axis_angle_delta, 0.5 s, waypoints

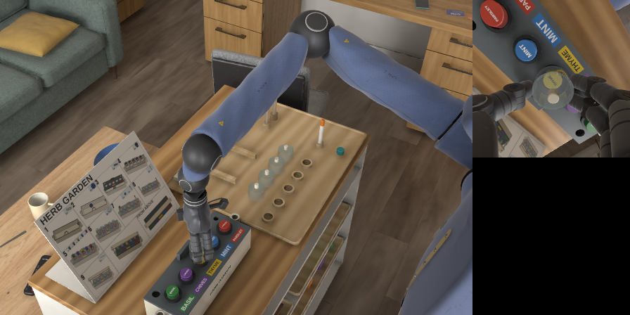R 716 136 163, 0 0 -100, -72 69 0, 46, tips 0 -34 176, 15 34 178, -15 34 178. Base. Camera 131 930 1407, 37 -63 -68, -86 -51 0

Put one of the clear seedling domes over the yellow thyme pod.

position: 0.1 0.0 -1.4; rotation: 0.67 -0.74 0.05 0.1; gripper: 3.1; thumb: 0.0 1.2 -0.2; index: 0.0 -1.0 -0.2; middle: 0.0 -0.8 -0.2
base: 0.0 0.0 0.0
